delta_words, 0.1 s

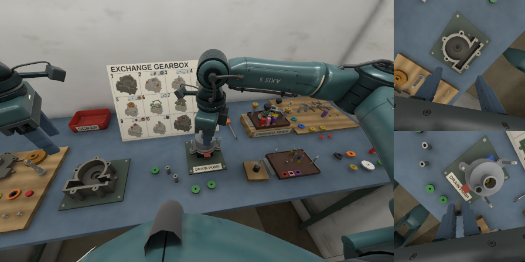R 32 337 305, 0 100 -1, 28 0 96, 12. L -340 267 242, 0 100 1, 55 1 -83, 58. Base. Head -9 45. Camera 1353, 0 70 71, 100 0 0

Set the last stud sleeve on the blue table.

R left 36 down 22 near 39 tipaway 0 close 12 L right 0 B500500500
